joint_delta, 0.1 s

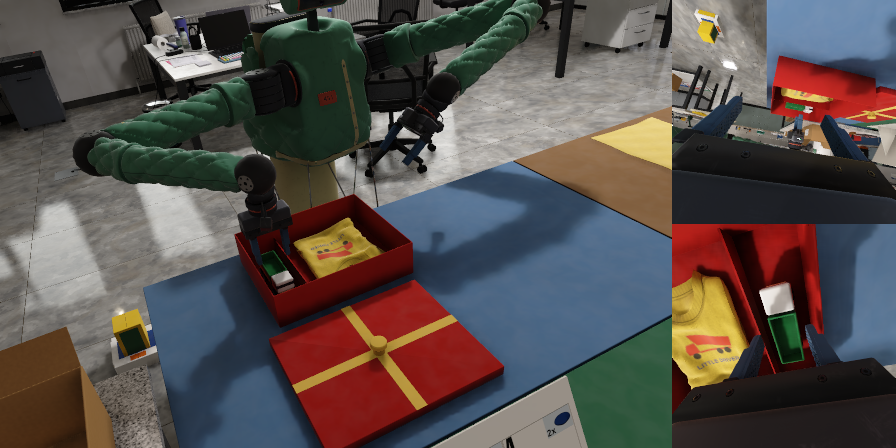R joints 94 86 -92 115 -90 91 41, 608 -577 95, 1 0 -100, -21 -98 0, 59. L joints 110 32 -108 121 -54 31 146, 575 -141 188, -16 -72 -67, 97 -22 0, 110. Torso joints 565. Camera 1487 -993 761, -70 48 -53, 62 78 -10

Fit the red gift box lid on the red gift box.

R502498503497502504500500
